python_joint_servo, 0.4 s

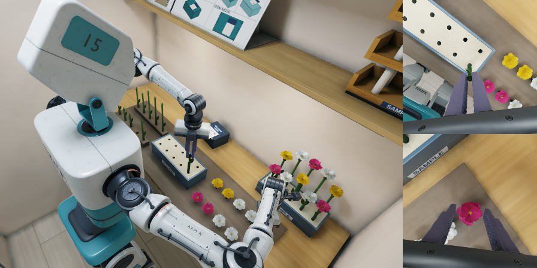R joints 103 79 -112 100 81 -76 70, 440 -494 65, 11 -13 -99, -74 -67 0, 58. L joints 118 -7 -102 82 -60 80 -54, 371 -111 201, 0 0 -100, 67 -74 0, 11. Torso joints 397. Base. Camera -105 -582 945, 55 49 -68, 72 -69 9
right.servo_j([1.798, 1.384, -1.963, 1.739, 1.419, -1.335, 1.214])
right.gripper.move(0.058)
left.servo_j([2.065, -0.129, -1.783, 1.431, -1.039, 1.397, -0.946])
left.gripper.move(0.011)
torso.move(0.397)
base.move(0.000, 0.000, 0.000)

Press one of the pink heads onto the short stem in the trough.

right.servo_j([1.751, 1.374, -1.977, 1.728, 1.403, -1.278, 1.226])
right.gripper.move(0.050)
left.servo_j([2.039, -0.136, -1.803, 1.445, -1.063, 1.364, -0.932])
left.gripper.move(0.007)
